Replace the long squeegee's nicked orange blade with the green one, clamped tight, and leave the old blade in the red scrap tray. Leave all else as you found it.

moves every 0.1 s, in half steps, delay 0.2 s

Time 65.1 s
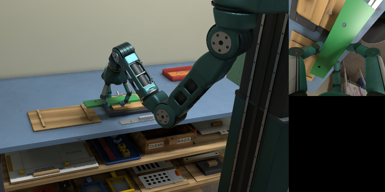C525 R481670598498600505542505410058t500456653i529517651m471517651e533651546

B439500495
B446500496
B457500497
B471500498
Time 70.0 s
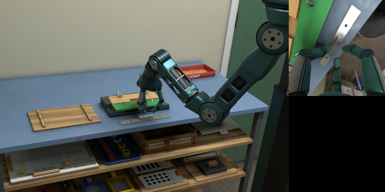C525 R512678602500600500541500409032t500476653i521512652m479512653e569653557

R500536500t500504500i498499500m503498500
R500524500500500500500t500509500i493496500m508495500
R500512500t500512500i490494500m511494500
Rt500503499i497498499m504498498
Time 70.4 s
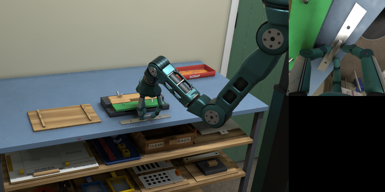C525 R512685603500600500542500409032t500476653i521512652m479512653e571654555

Rt500504497i494497496m507496495
Rt500509494i490494493m511494492
Rt500512494i488493493m512493493
R500496500t500512494i491495495m509495495
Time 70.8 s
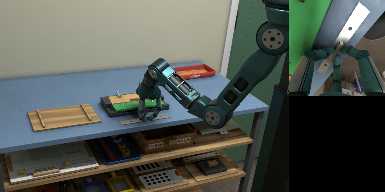C525 R512687603500600500542500409015t500483652i514508651m487507651e571654555

R500478500t500514493m508495496
R499456503t500513494i494496497m507495497
R497438514i495495497m506495497
R498434529i495495497m506494496
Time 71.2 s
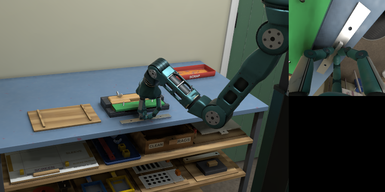C525 R512686603500600500542500409008t500484652i509505649m491505649e571654555

R496450548t500514493i495495497m506494496
R496472559i496494497m505494496
R496488553i496494497m505494496
R498494537500502500500i496494497m505493496
